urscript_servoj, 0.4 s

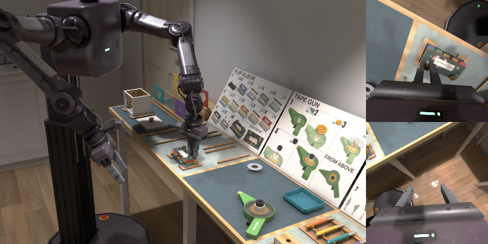R joints 27 110 -71 120 -15 1 -99, 371 -433 145, 47 17 -87, 35 -94 0, 71. L joints 83 -6 -121 62 -60 7 -134, 490 -44 49, 0 0 -100, -91 42 0, 15. Torso joints 820. Camera 899 -1435 771, -29 88 -38, 95 31 0
servoj([0.4698, 1.9121, -1.2393, 2.0909, -0.2624, 0.0129, -1.7241]) # right
rq_move(90) # right
servoj([1.4453, -0.0999, -2.1078, 1.0768, -1.0433, 0.1277, -2.3334]) # left
rq_move(221) # left
set_torso([0.820])

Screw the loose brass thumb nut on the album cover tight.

servoj([1.4457, -0.0989, -2.1079, 1.0752, -1.0436, 0.1300, -2.3382]) # left
rq_move(187) # left
